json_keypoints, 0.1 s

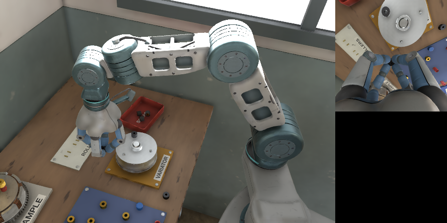R 527 62 112, 0 0 -100, -45 89 0, 12, tips 0 -15 156, 15 0 156, 0 16 157, -16 0 156. Camera 130 449 764, 34 -64 -69, -86 -52 5
{"arm": {"points": [526.4, 61.3, 231.5, 534.0, 47.4, 111.5, 519.5, 76.1, 111.5], "thumb": [0.0, -15.5, 156.0], "index": [15.5, 0.0, 156.4], "middle": [0.0, 15.7, 156.5], "ring": [-15.6, 0.0, 156.4]}}

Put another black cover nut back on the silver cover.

{"arm": {"points": [509.7, 47.0, 243.4, 517.9, 41.3, 123.4, 501.7, 53.7, 123.4], "thumb": [0.0, -3.6, 149.8], "index": [-4.6, 0.0, 144.9], "middle": [0.0, -4.3, 144.9], "ring": [4.4, 0.0, 144.8]}}
